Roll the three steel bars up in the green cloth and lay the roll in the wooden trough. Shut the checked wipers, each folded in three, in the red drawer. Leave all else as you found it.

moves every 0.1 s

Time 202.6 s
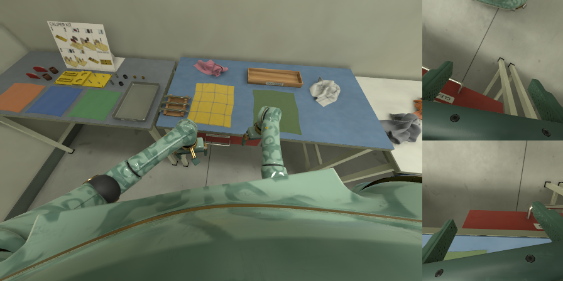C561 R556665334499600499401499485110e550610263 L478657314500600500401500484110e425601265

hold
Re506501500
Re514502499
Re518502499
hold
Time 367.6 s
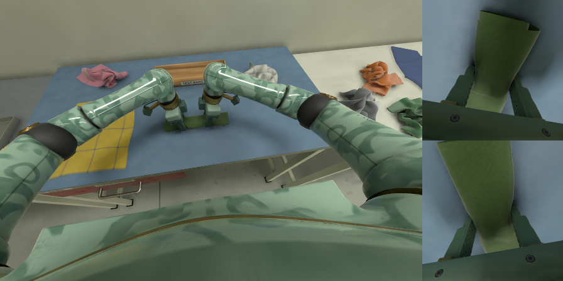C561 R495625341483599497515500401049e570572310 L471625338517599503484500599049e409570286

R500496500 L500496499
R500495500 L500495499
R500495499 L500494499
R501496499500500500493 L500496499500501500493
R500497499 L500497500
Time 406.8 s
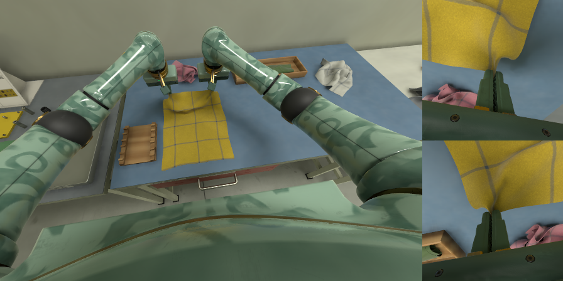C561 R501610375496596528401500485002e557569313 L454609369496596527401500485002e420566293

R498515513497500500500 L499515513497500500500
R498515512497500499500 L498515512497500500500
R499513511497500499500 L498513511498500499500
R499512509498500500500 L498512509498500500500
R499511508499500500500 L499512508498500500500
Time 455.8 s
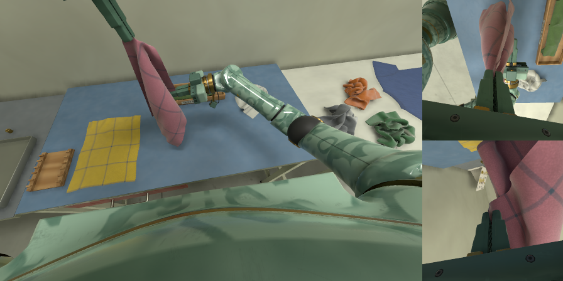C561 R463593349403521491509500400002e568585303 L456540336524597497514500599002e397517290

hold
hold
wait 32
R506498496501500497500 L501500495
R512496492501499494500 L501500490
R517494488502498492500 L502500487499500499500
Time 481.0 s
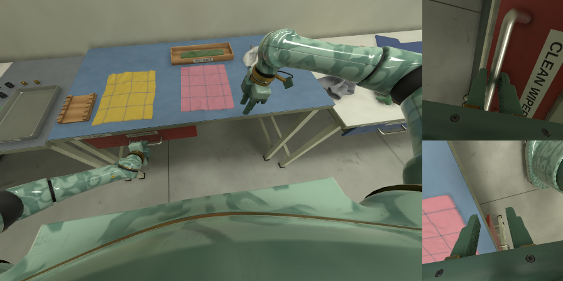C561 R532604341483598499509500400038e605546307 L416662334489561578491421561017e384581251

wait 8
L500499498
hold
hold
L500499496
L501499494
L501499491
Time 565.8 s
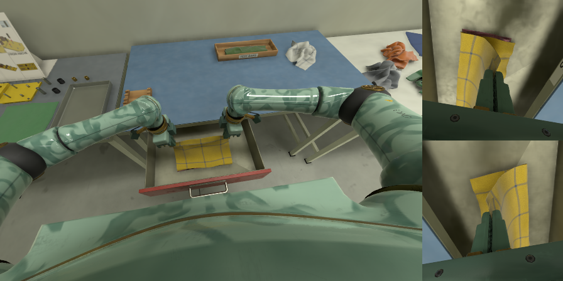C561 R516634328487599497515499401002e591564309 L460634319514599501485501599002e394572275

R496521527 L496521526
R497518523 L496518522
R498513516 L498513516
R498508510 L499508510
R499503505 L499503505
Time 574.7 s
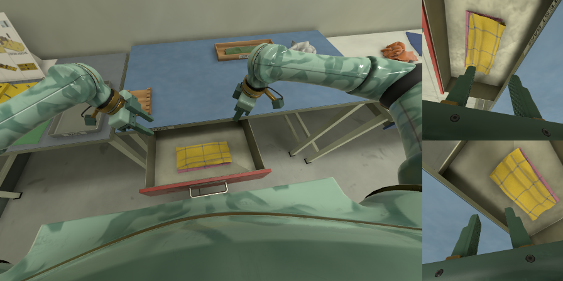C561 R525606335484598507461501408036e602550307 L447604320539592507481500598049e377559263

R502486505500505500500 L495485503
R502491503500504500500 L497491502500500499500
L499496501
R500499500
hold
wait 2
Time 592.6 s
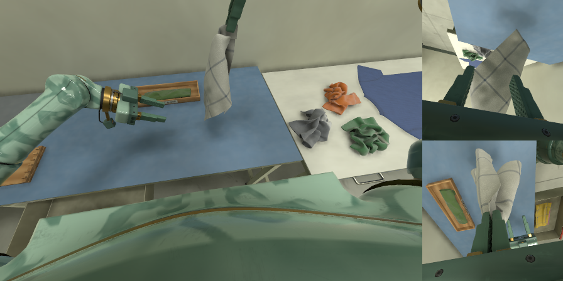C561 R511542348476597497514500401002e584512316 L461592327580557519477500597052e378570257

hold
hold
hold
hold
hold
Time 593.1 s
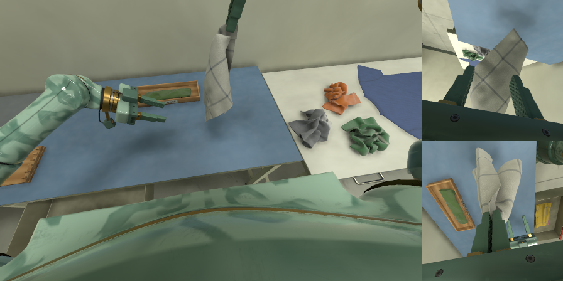C561 R511542348476597497514500401002e584512316 L461592327580557519477500597052e378570257

hold
hold
hold
hold
hold
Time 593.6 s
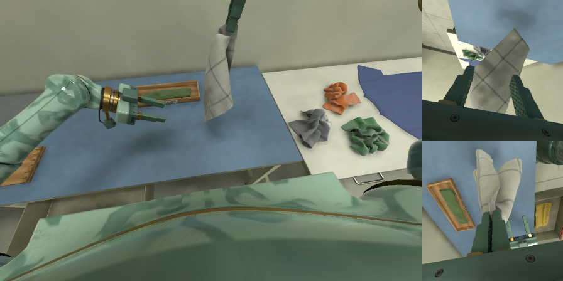C561 R511542348476597497514500401002e584512316 L461592327580557519477500597052e378570257

hold
hold
hold
hold
hold
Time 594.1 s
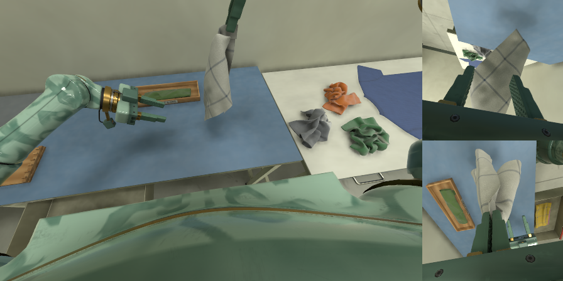C561 R511542348476597497514500401002e584512316 L461592327580557519477500597052e378570257

hold
hold
hold
hold
hold
hold
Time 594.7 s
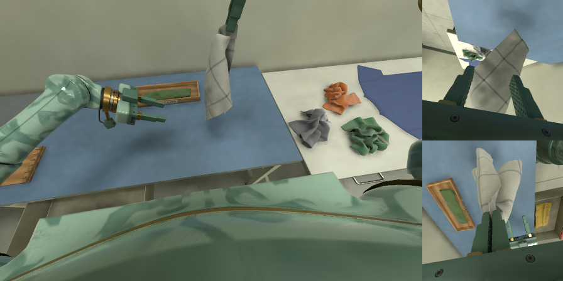C561 R511542348476597497514500401002e584512316 L461592327580557519477500597052e378570257

hold
hold
hold
hold
hold
hold
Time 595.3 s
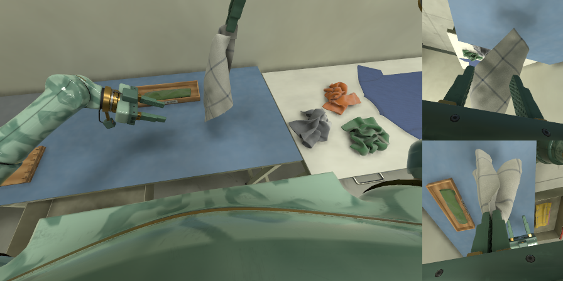C561 R511542348476597497514500401002e584512316 L461592327580557519477500597052e378570257

R500499500500502500500
R500499499500504500500
R500499499500505499500
R500500499500507499500
R499500499500508499500
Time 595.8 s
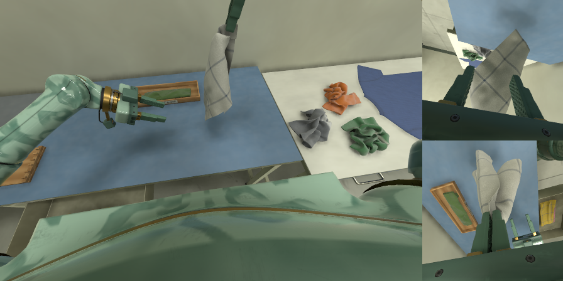C561 R511542348477597498508500400002e584511316 L461592327580557519477500597052e378570257

R499499499500509499500
R499499498501510499500
R499500498501511499500
R499500498500512499500
R499499499500513498500
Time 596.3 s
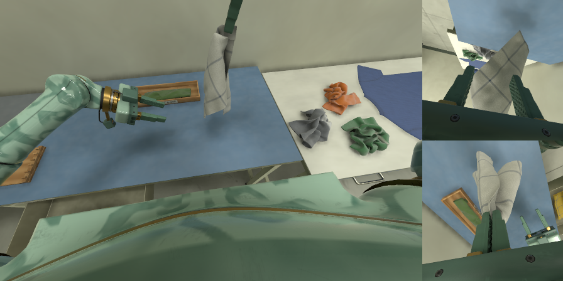C561 R510542348479598504486501401002e584508315 L461592327580557519477500597052e378570257

R499499499500514498500
R498499498500514499500
R498500498499514499500
R499499498499514498500
R499499498499515498500
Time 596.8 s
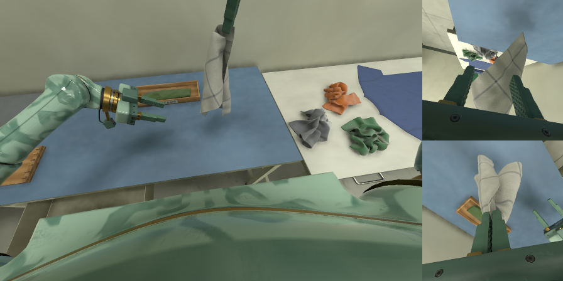C561 R509542347485599508460501408002e582504313 L461592327580557519477500597052e378570257

R498499498500515499500
R499499498499515499500
R499500497499515499500
R498500498499515499500
R499500498498515499500
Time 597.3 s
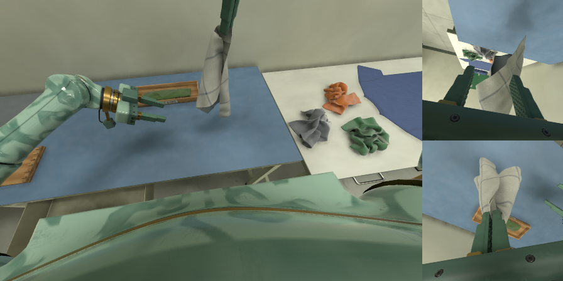C561 R508543346490599510435501424002e580499312 L461592327580557519477500597052e378570257

R499499498498514499500
R498499497498513499500
R498499497498513499500
R499499498498514500500
R499500498498514500500
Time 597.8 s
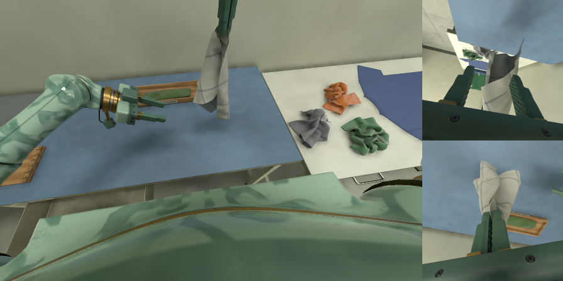C561 R508542345494599508417499444002e577495310 L461592327580557519477500597052e378570257

R498500497497515500500
R498500497497516500500
R498499497497516500500
R497499497496517500500
R497499497496518500500
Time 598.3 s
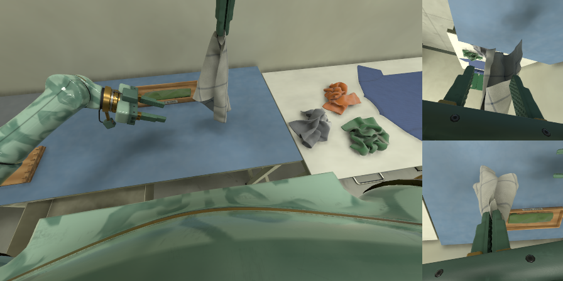C561 R506542344496600504405497468002e573491309 L461592327580557519477500597052e378570257

R498499497497518500500
R498500497497518500500
R497500497497518500500
R497499497497518500500
R497499497497517500500e497501501
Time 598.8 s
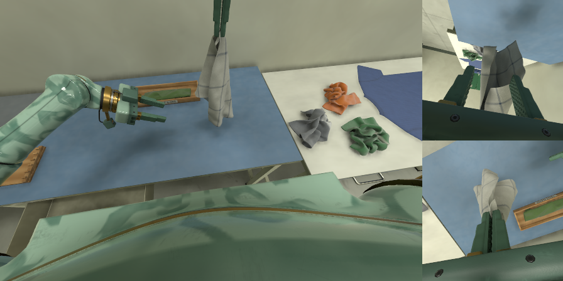C561 R505542343497600498400497506002e570488307 L461592327580557519477500597052e378570257

R497499498497517500500
R498500498497516500500
R498500497497516500500e499502502
R498500497497515500500e501507505
R498500498498513500500e501508505
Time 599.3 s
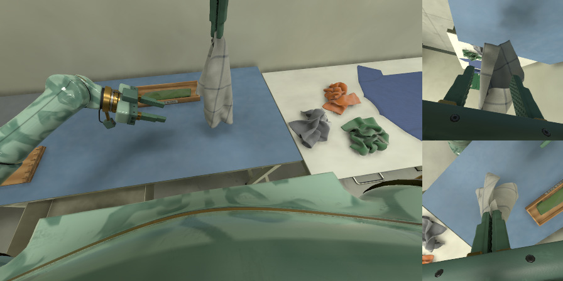C561 R503542342495600494407498536002e569489309 L461592327580557519477500597052e378570257

R498499499498512500500
R498499498498511500500e501505503
R499499498499508500500
R500500499499506500500e501505503
R499500499499505500500
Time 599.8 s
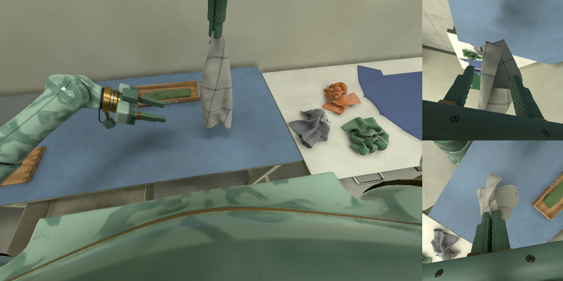C561 R502542341495600492414499551002e569492310 L461592327580557519477500597052e378570257

R499500499499504500500
hold
hold
hold
hold
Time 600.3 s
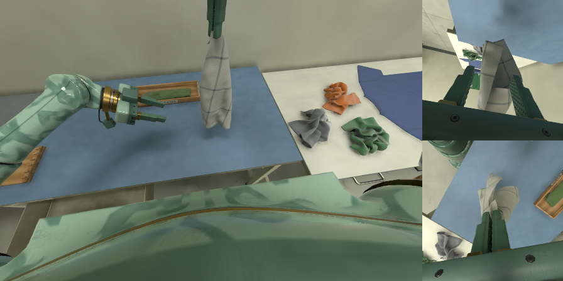C561 R502542341494599491417500555002e569492310 L461592327580557519477500597052e378570257

hold
hold
hold
hold
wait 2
R500499499500497500500
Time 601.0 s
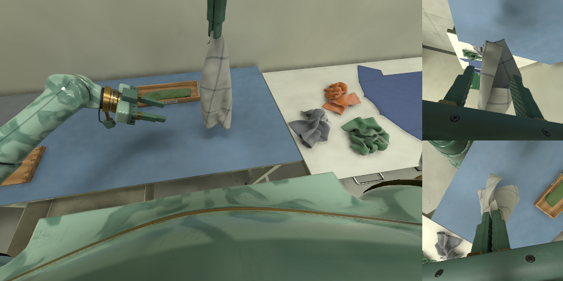C561 R502542341494599491416500555002e569492310 L461592327580557519477500597052e378570257

R500499499501494500500 L500499499500500500497
R501500500501492500500
R501500500500491500500
R500499500500489500500 L500500500
R500499499501487500500
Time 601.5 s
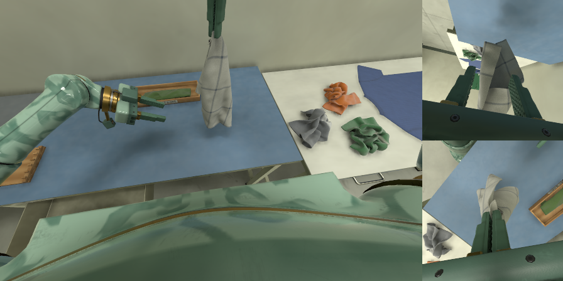C561 R502542341495599491409500541002e568493311 L461592327580557519477500597049e378570257

R500500499501486500500
R500500499501485500500
R500499500501483500500 L501500499
R500499499501482500500 L502501499500500499497
R501500499501482500500 L503503499501500498500
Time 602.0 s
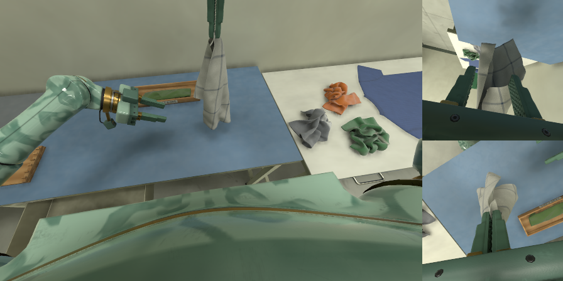C561 R502542341498600492400499508002e568496313 L461592327580556519477500597046e378570257

R501500499502482500500 L504504499501500496500
R500499500501482500500 L506506498501500494500
R500499500501481500500 L507509497502500493500
R500500499501482500500 L508510497502500492500
R500500499501482500500 L509510497502500492500
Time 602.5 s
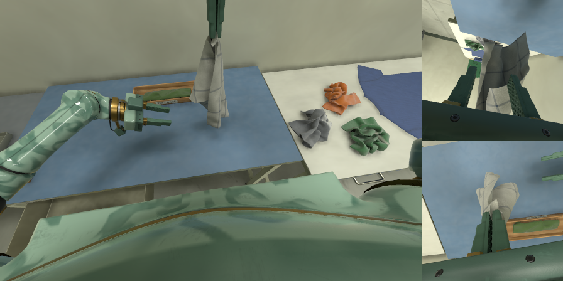C561 R502542341500600494404498473002e568499314 L465597326587545520477500597046e380576253

R500499500501483500500 L509511497502500491497
R500499500501484500500 L509511497502499491500
R500500499501485500500 L509511497502499491500
R500500499501486500500e500509504 L509511497503500491500
R500499500501487500500 L509510497503500491500
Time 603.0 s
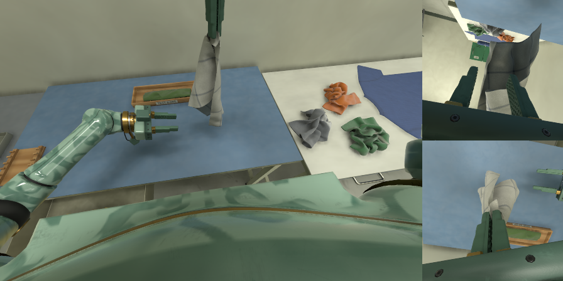C561 R502542341501600496416499446002e567502316 L470603325593529522477500597043e386585248

R500500500501488500500 L508509497502500492500
R500500499501490500500 L507508497501500493497
R500499499501493500500 L505506498501500494500
R501499500500495500500 L504505498501500496500
R500500500500497500500 L503503498501500498500
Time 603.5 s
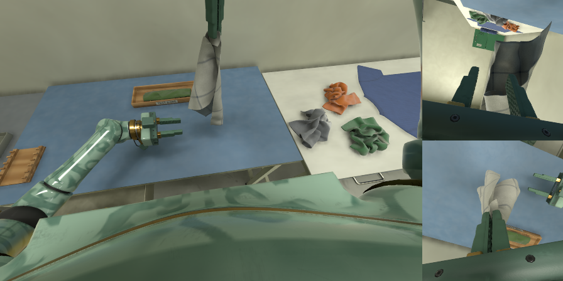C561 R502542341502600497424499435002e567504317 L473607324596518523477500597040e391592245

hold
R500500499500499500500 L500500500
hold
hold
hold
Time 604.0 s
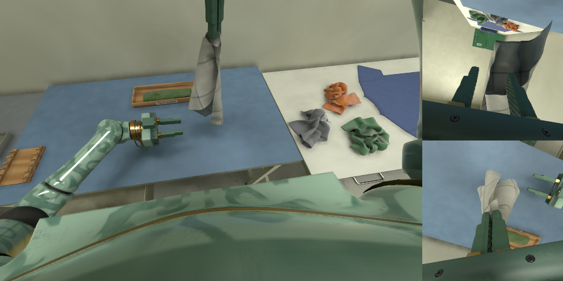C561 R502542341502600497425499433002e567504317 L473607324596518523477500597040e392593245

hold
hold
hold
hold
hold
L510503503
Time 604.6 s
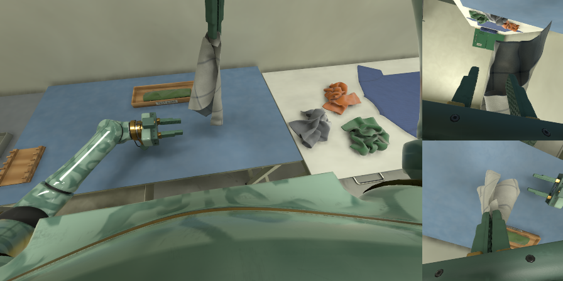C561 R502542341502600497425499434002e567504317 L473607324596518523477500597040e392592245

L521506506
L529508509
L533509510
L534508509
L534507508
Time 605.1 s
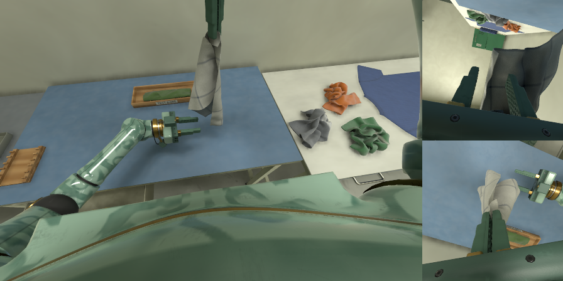C561 R502542341502600497425499434002e567504317 L490612329596518523477500597040e403598252

L534507507
L533506508500500500497
L527504506
L518502504
L508501501
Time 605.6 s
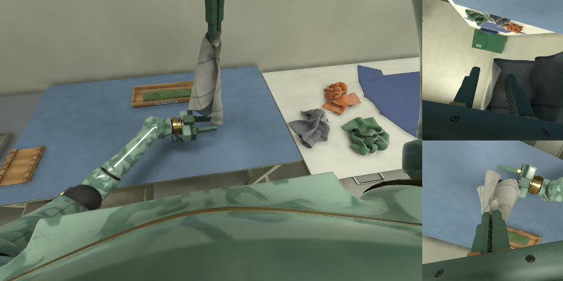C561 R502542341502600497425499434002e567504317 L504614332596517522477500597037e414600258

hold
hold
L500500500500499500491
hold
L500499500500500500500
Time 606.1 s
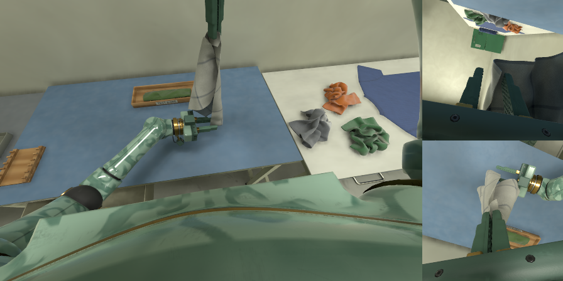C561 R502542341502600497425499434002e567504317 L504615332596517523476500597028e414601258

hold
hold
L500500499500500500491
hold
L500499499500500500491
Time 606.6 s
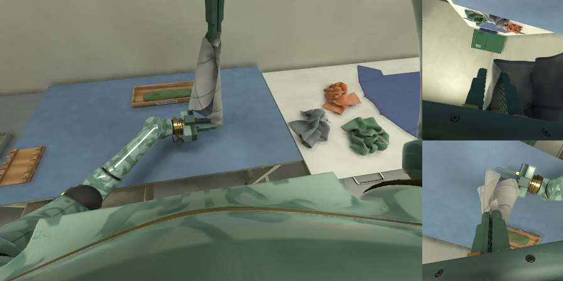C561 R502542341502600497425499434002e567504317 L504615332596518523477500597010e414601258

L500499500
hold
hold
L500500499500500500490
hold
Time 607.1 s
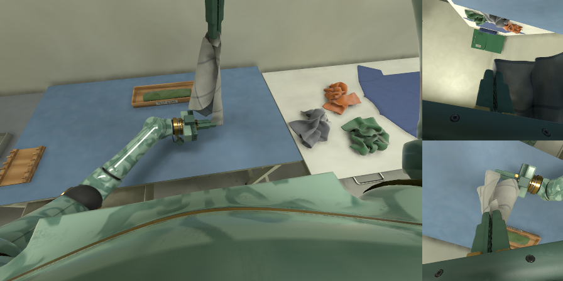C561 R502542341502600497425499434002e567504317 L504615332596518523477500597002e414601258

hold
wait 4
R501499502501500500500 L494499501500500503500
R502500506 L488498502499500505500
R503501509501500501500 L481496503498499508500
R504501511502500502500 L476496503497499510500e473482509
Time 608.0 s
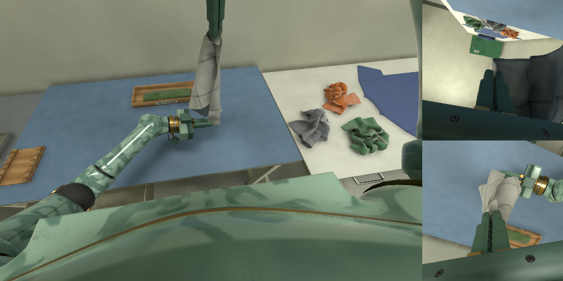C561 R503543343501600498425500434002e567505317 L499614333594525523476500597002e409598259

R505501511503500502500 L473494503497500511500e472478510
R506502512503500502500 L472493503497500511500e474478509
R505502512 L472492503497499510500
R504502511502500501500 L471491503497499510500
R503503510502500502500 L469489503497500510500
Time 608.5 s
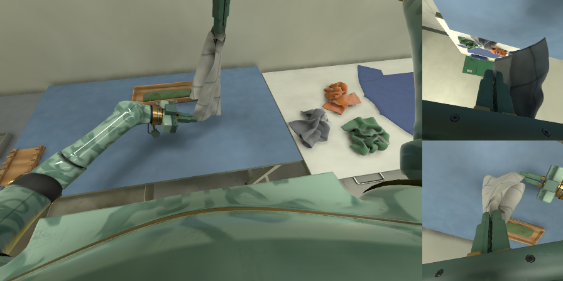C561 R505544350498600502425500434002e569508318 L484610335587544523474501597002e395586263

R504504510502500502500 L468487502497500510500
R505505510502500501500 L468484502497500509500
R504505510502500501500 L468482503497499509500
R503506510502500502500 L470481503497499509500
R504506510502499502500 L472480504497500509500
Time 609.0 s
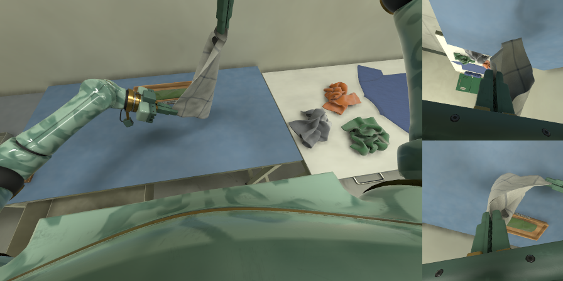C561 R508547356495600505425500434002e572512319 L466601337577560521473501596002e384573265

R505506510502499502500 L474478505497500510500
R504507510502500502500 L476476506497499510500
R504508510502500501500 L477473507498499509500
R504508510502500501500 L478472508498499509500
R504508510502500501500 L480472509497500510500
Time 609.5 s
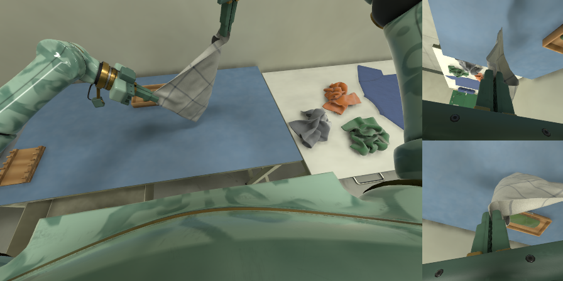C561 R510551362492599509425500434002e573517320 L453587340565574519471501596002e380559269

R504509510502500501500 L484472509497500510500
R505510511502500502500 L489474510497499510500
R505511511502500502500 L493476512497499510500
R506512512503500502500 L496478514497499511500
R505515513 L498478515497499512500
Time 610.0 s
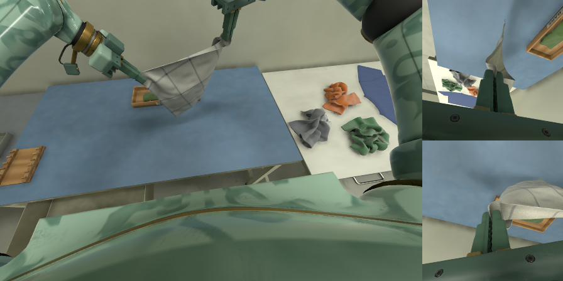C561 R512557368488599512425499434002e575523321 L447574347549586514470501595002e384546279

R505515513502500501500 L498480516497499512500
R505514512503500502500 L498482515497499511500
R504511509 L499486510498499508500
R503507505 L500490506499499506500
R501503502501499500500 L499495503
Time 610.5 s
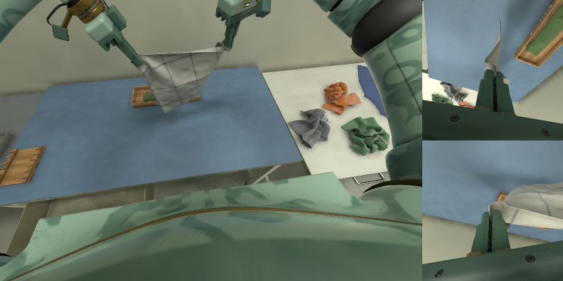C561 R514565374486598515425499434002e576529321 L446565353533594511468500595002e392534288

hold
L499499499
hold
hold
R501501499 L500502500
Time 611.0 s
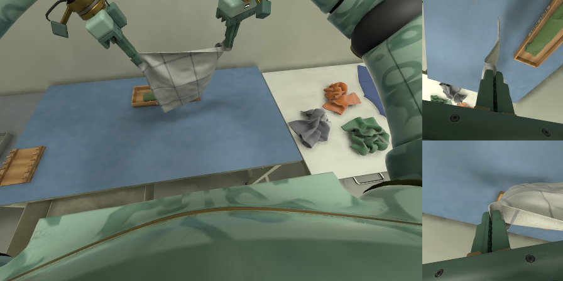C561 R514565374486598515425500433002e576530321 L446565354532594511468500595002e393534289

R501508500e500508501 L500508500e499508500
R500517500e501514502 L500516500e498515501
R500524500e503517502 L499524500e496521501
R501524501e503518503 L499524500e496522501
R501519500500500500500e502516503 L500519499e497520502
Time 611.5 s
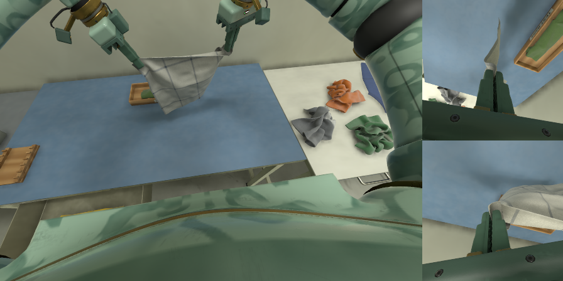C561 R514568373486598515425500433002e578530320 L447567352532594511468500595002e392535287

R500516499e502515503 L500516499e497518502
R500517498e503515503 L500517499e497518502
R501517499e503514503 L500517499e496518502
R501510499e503511503 L499511499e496514502
Re502504501
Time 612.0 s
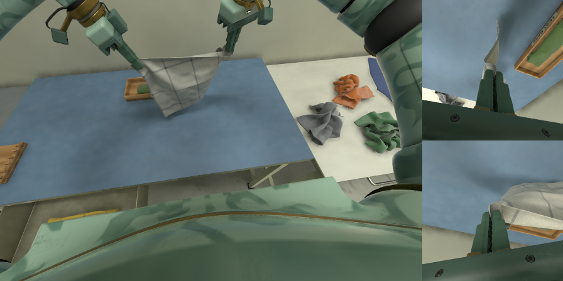C561 R515565369486598515425499434002e580527319 L447565349532594511468500595002e391534286

L500498498
hold
hold
hold
hold
